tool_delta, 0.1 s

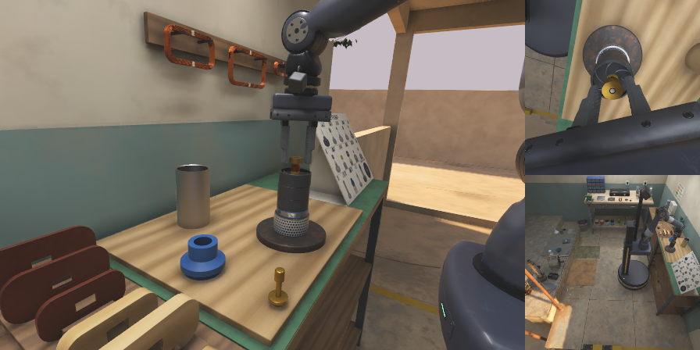R 72 97 534, 0 100 0, -100 0 -8, 36. Base. Camera 281, 1 25 97, 100 -4 0

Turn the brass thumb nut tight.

R499500500500500447501 B500500500
